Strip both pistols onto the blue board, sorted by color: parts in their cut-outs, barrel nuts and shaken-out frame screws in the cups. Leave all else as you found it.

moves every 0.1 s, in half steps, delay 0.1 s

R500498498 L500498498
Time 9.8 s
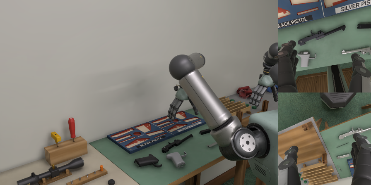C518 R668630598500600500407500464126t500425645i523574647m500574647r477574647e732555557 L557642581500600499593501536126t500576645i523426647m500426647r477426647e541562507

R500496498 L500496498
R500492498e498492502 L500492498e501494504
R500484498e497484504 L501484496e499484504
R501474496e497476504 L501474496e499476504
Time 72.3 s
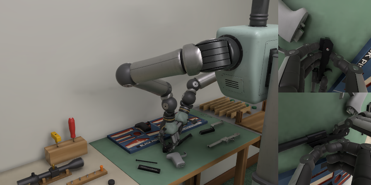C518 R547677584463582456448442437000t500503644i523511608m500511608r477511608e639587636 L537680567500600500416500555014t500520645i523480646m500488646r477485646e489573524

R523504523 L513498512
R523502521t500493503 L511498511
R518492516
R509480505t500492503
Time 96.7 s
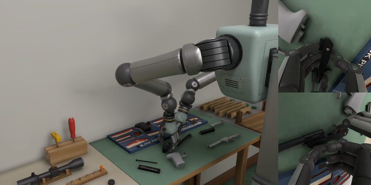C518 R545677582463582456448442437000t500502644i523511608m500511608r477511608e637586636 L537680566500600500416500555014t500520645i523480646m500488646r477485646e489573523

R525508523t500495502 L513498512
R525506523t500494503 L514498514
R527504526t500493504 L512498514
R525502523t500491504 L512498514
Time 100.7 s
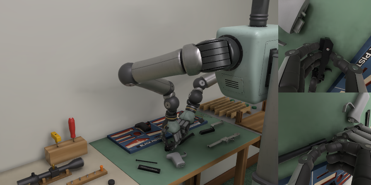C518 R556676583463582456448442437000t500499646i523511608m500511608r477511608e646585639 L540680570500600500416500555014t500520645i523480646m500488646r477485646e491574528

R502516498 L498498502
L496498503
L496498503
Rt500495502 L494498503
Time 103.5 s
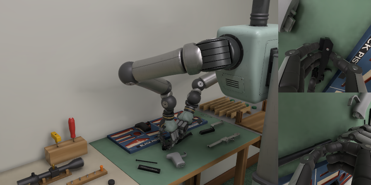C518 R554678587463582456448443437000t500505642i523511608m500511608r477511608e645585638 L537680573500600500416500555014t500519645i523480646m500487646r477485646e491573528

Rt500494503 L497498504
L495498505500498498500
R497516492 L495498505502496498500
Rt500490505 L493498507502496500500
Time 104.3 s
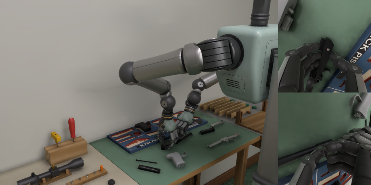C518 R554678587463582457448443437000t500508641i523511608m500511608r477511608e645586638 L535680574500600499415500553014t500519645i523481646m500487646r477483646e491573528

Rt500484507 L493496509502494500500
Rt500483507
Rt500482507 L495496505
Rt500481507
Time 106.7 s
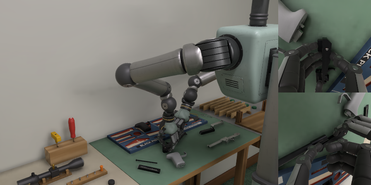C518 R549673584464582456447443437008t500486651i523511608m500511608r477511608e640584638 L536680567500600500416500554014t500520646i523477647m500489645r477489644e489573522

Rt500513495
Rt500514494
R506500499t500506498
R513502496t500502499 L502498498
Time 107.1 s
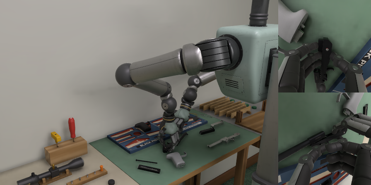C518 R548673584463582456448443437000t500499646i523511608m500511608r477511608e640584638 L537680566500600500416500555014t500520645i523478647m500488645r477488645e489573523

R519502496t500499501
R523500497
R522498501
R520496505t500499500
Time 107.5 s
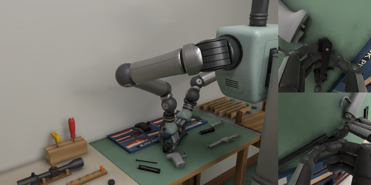C518 R552673584463582456448443437000t500501645i523511608m500511608r477511608e643585638 L537680566500600500416500555014t500520645i523478647m500488645r477488645e489573523

R515494508
R511492509
R507492507
hold
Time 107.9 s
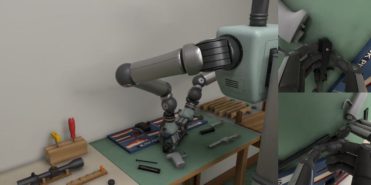C518 R555672586463582456448442437000t500500645i523511608m500511608r477511608e647584639 L537680566500600500416500555014t500520645i523478647m500488645r477487645e489573523

Lr500509497
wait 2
R484500498500494500500e472492500
R460504495500484500500
R451508490500484500500
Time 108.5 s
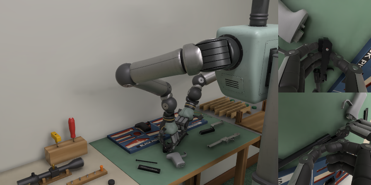C518 R554672586464582455449442436000t500500645i523511608m500511608r477511608e645583640 L537680566500600500416500555014t500520645i523478647m500488645r477487645e489573523

R458510482500492500500
R474512482
R489510491
R499512496
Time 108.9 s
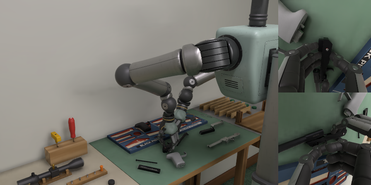C518 R544675584468582452454442433000t500500645i523511608m500511608r477511608e634584636 L536680566500600500416500555014t500520645i523478647m500488645r477487645e489573523

R502516498
R507514507 L504498503
R514510516 L507498507m500513495r500508498
R519508523 L511498511
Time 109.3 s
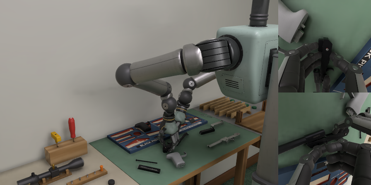C518 R544677584467582453454442433000t500503644i523511608m500511608r477511608e633585636 L537680566500600500416500555014t500520645i523478647m500488645r477487645e489573523

R523506527t500495502 L512498516
R524504529t500493503 L512498516
R524504529t500492504 L512498514
R519494521t500491505 L511496509
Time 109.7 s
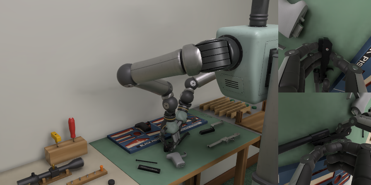C518 R548678589467582453454442433000t500505642i523511608m500511608r477511608e637584637 L538680569500600500416500555014t500519645i523478647m500488646r477487646e490574526

R513480512t500490505 L505496505502500498500
R505474505t500491504 L502494500504500497500
R500478498t500497501 L501494496504500497500e493494489
R494488487t500502499 L497496492e493492491
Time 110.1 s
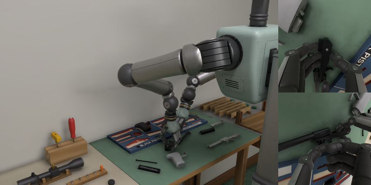C518 R550675592467582453454442433000t500497646i523511608m500511608r477511608e640582639 L540680571501600501416501555014t500519645i523478647m500488646r477486646e490574525

R485492474t500504498 L492498485i500522491r500510496
R477496463 L488498480
R473500458e463504487 L489496478
R482506467 L490496483500500502500
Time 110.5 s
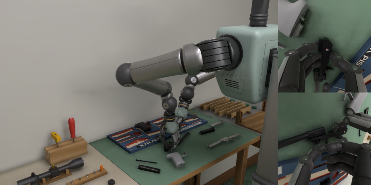C518 R547673587467582453454442433000t500499645i523511608m500511608r477511608e637583638 L538680568502600502416501555014t500519645i523479647m500488646r477486646e489573523

R492514485 L497500494496500503500
R503520496 L502500500496500503500
R504520503 L504498501
R507514507 L504498503
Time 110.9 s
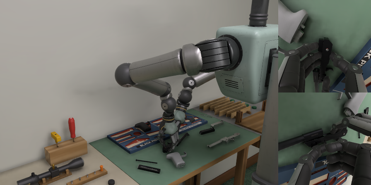C518 R544676583468582453454443433000t500499645i523511608m500511608r477511608e633584636 L537680566501600500416500555014t500519645i523479647m500488646r477486646e489573523

R514510514 L507498507
R519508523t500497502 L511498511
R521506527t500495503 L514498516
R522504529 L514498516
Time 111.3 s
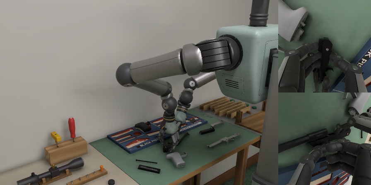C518 R546678586467582453454442433000t500505642i523511608m500511608r477511608e635585636 L537680567500600500416500554014t500519645i523479647m500488646r477486646e489573524

R524504529t500492504 L512496514
R521494523t500491504 L511496509
R513478512t500490505 L505496505502502498500
R505474505t500491504 L502496500504502497500
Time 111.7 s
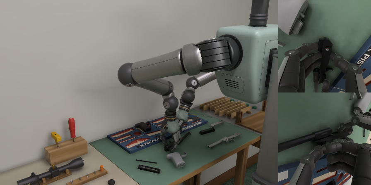C518 R550677591467582453454442433000t500503643i523511608m500511608r477511608e639583638 L539680570500600500416500555014t500519645i523479647m500488646r477486646e491574527

R500480498t500498501 L501494496504500497500
R494488487t500502499 L497494492
R483490474t500504498 L492496487
R477494463 L488498482
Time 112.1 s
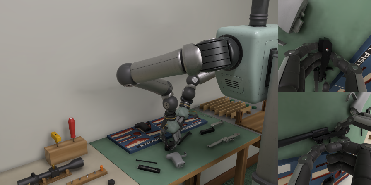C518 R549673591467582453454442433000t500497647i523511608m500511608r477511608e639582639 L539679570502600502416501555014t500520645i523479647m500488646r477486646e490573524

R475500456 L489498478
R482508467 L490498481500500502500
R492514485 L497500492496500503500
R500520498 L502500500496500503500
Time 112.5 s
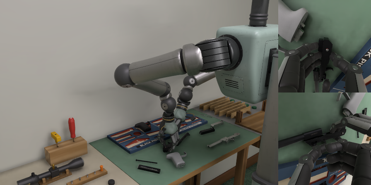C518 R545673584467582452454442433000t500500645i523511608m500511608r477511608e634584636 L537680567502600502416501555014t500520645i523479647m500488646r477486646e488573521

R504522501
R509516507e496500499 L504498503
R514510514 L507498507
R519506521t500496502 L511498511
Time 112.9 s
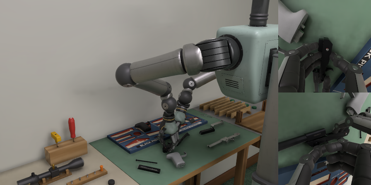C518 R544677584467582453454442433000t500503643i523511608m500511608r477511608e633585636 L537680566500600500416500555014t500519645i523479647m500488646r477486646e489573523

R523504527t500494503 L514496516
R524504529t500493504 L514496516
R524504529t500492504 L512496516
R519494521t500491504 L509496509
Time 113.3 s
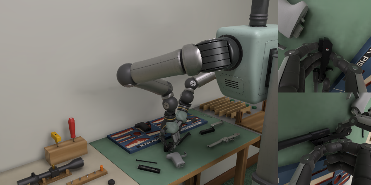C518 R548678589467582452454442433000t500505643i523511608m500511608r477511608e637584637 L538680569500600500416500555014t500519645i523479647m500488646r477486646e490574525

R514480514t500490505 L506496503502500498500
R505474505t500491504 L502496500504500497500
R500480498t500498501 L500494498504500497500
R494488485t500502499 L497494492
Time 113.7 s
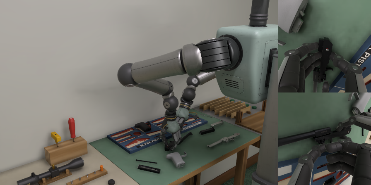C518 R550675592467582453454442433000t500497647i523511608m500511608r477511608e640582639 L540680571502600501417501555014t500519645i523479647m500488646r477486646e490574525

R485490474t500504498 L492496485
R477494463 L488498480
R473498458 L487498478502500500500
R480506467 L490498483500500502500e495492493
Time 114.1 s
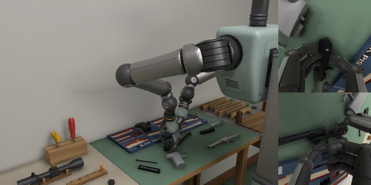C518 R547673587467582453454442433000t500499646i523511608m500511608r477511608e637582638 L538679568502600502416501555014t500520645i523479647m500488646r477486646e489573522

R492516485 L497500492496500503500
R501522496 L502500500496500503500
R504520503
R509514507 L506498503
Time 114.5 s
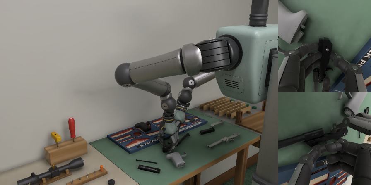C518 R544676583467582453454443433000t500499645i523511608m500511608r477511608e633585636 L536680566500600500416500555014t500519645i523479647m500488646r477486646e489573523

R516510514 L507498507
R519508523 L511498511
R523506527t500495503 L514496516
R524504529t500493503e513490510 L514496516
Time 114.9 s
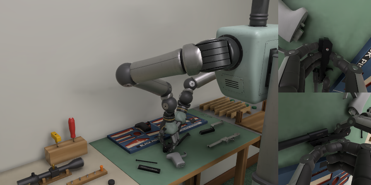C518 R545678586467582453454442433000t500505643i523511608m500511608r477511608e635585636 L537680567500600500416500555014t500519645i523479647m500488646r477486646e489573524

R524504529t500492504 L512498514
R519504521t500491504 L509498509
Rt500490505 L505496505
R508502503t500489505
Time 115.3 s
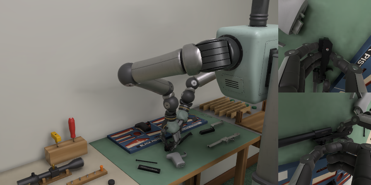C518 R549678591467581452454442433000t500505642i523511608m500511608r477511608e638583638 L539680570500600500416500555014t500519645i523479647m500488646r477486646e491574527

Rt500488506
Rt500488506
Rt500487506
Rt500487506
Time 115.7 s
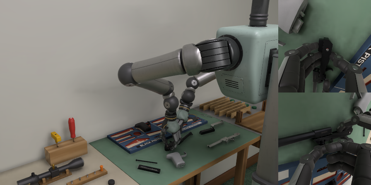C518 R549678591467581452454442433000t500504643i523511608m500511608r477511608e638583638 L540680570500600500417500555014t500519645i523479647m500488646r477486646e491573527

Rt500486506 L500498500
hold
Rt500485506
Rt500485506
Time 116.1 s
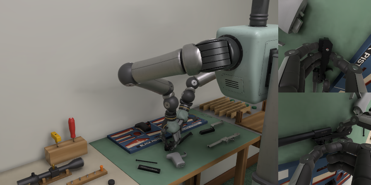C518 R549677591467581452454442433000t500503644i523511608m500511608r477511608e638583638 L539680570500600500417500555014t500519645i523479647m500488646r477486646e491573527

Rt500484506
R508504503
R508496503t500484507
R510490503t500484506
R510484503t500486506 L502496500502498498500
R506484499t500489504 L500494498506498497500
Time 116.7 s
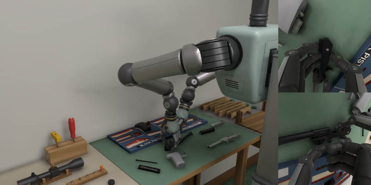C518 R549676591467581452454442433000t500498646i523511608m500511608r477511608e639582639 L539680570500600500417500555014t500519645i523479647m500488646r477486646e491574527

R496486483t500492503 L495494491504500497500
R488488468t500495501 L492496485
R481492463t500505498 L490496483
R482498469t500512495 L492498483
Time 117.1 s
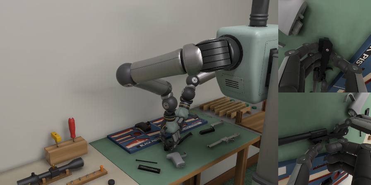C518 R549673589467582453454442433007t500486651i523511608m500511608r477511608e638582639 L538680569502600502416500555014t500519645i523479646m500488646r477486646e489573523

Rt500513495 L494500487498500502500
R502502498t500510496 L497500492496500503500
L501498496496500503500
hold
